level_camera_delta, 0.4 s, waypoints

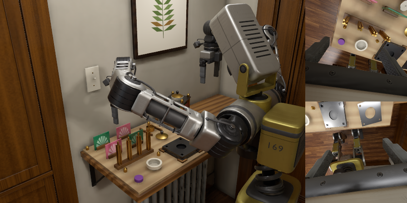R 243 348 1138, 0 100 0, 64 0 77, 110. L -113 457 989, 0 100 0, 63 0 77, 110. Base. Camera 702, -1 37 93, 100 2 0

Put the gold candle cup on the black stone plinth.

R501500499500500500500 L501499499500500500500 B559497449
